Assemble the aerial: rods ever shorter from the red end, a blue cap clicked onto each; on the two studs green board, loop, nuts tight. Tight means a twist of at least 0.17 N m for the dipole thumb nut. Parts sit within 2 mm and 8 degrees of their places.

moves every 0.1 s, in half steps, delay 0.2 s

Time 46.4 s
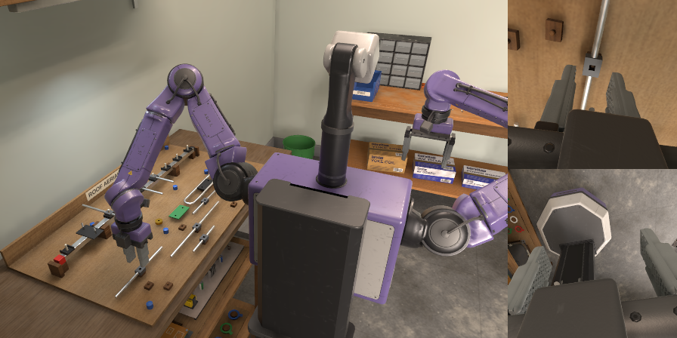C532 R620645494500600500591500459094e661600421 L418701455500600500408500540034e455591507

L500538502e474522502
L500544502e471532508
L500538500e473530510
L500526500
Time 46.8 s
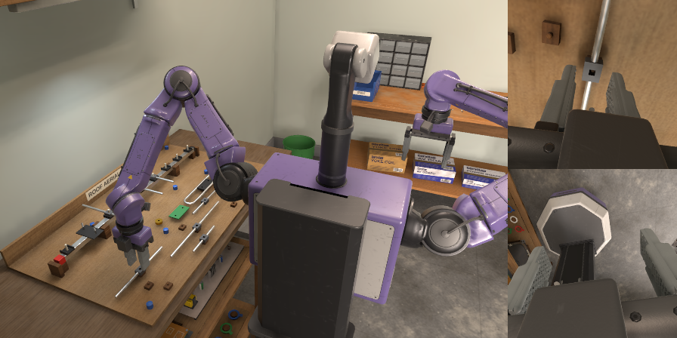C532 R620645493500600500591500460094e661600421 L419706455500600500408500540034e452594507

L500512500
hold
hold
L500500500
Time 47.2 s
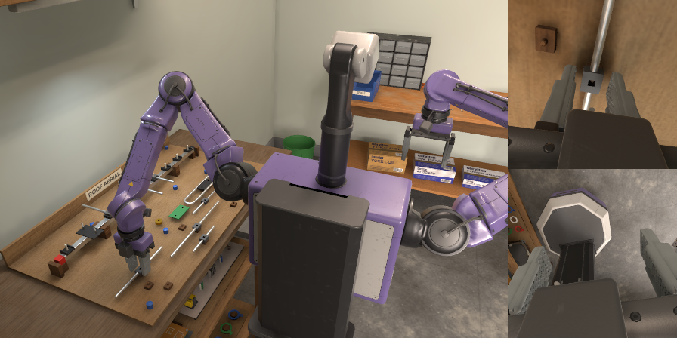C532 R620645494500600500591500460094e661600421 L419710455500600500408500540034e449596507

hold
hold
L500500500500500500466
hold
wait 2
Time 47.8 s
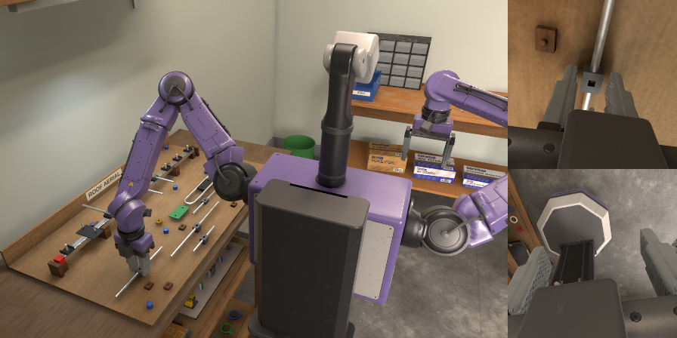C532 R620645494500600500591500459094e661600421 L419710455500600500408500540019e449596507

L500494500
L500484500
L498460502500502500500
L497432508500506500500
L492410523500514500500
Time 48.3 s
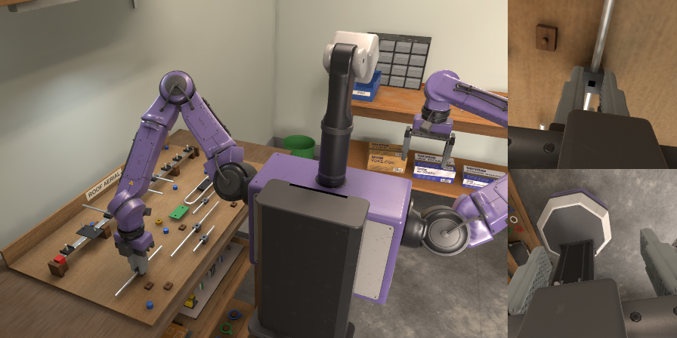C532 R620645494500600500591500459094e661600421 L418707455500600500408500540019e451595508

L483406543500526498500
L477418560500538498500
L472440570500546498500
L470462573500548500500e547494516
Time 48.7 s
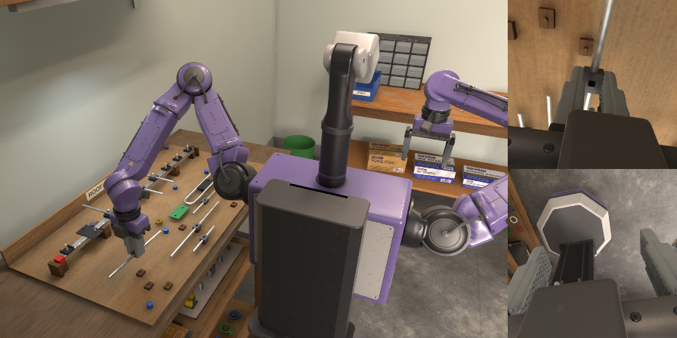C532 R620645494500600500591500459094e661600421 L416692461500600500414500551019e464591512

L470480575500548500500
L470490575500546500500
L470496577502548500500
L470498575502548500500
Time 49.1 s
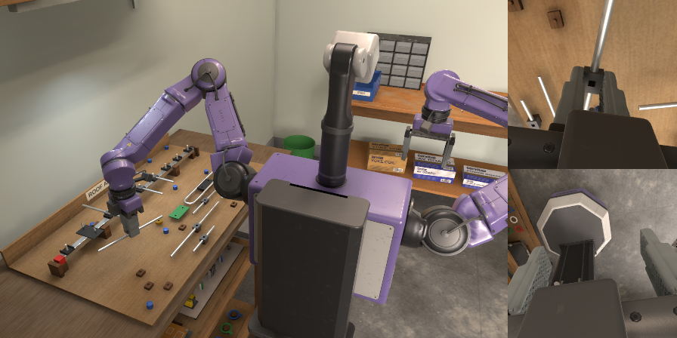C532 R620645494500600500591500460094e661600421 L411688474500600499432501573019e471590514

L470500575502548500500
L470500575500546500500
L470500575500546500500e500506506
L470500575500548500500e498508506
